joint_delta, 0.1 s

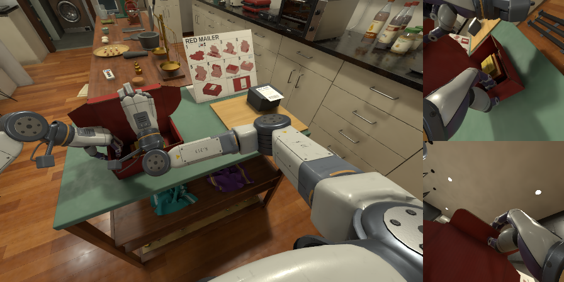R joints 68 21 -92 102 -60 -85 101, 627 10 1020, 100 5 -1, 1 0 100, 5, tips 15 36 124, 25 56 125, 7 56 125, -10 43 56, -22 41 51. L joints 66 41 -62 90 92 -67 -43, 589 129 838, 13 -2 -99, -15 99 -4, 12, tips 14 -35 124, 24 -62 125, 6 -63 125, -10 -43 56, -22 -42 51. Torso joints 574. Base. Camera 124 -33 1287, 63 -28 -72, -40 -91 0

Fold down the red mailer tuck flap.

R492555519599548510474535t500483501i500520500m499520500r500499503l500499503 L464514583447652494418524t501514500i500489500m500490500r500501504l500501502 B500500500
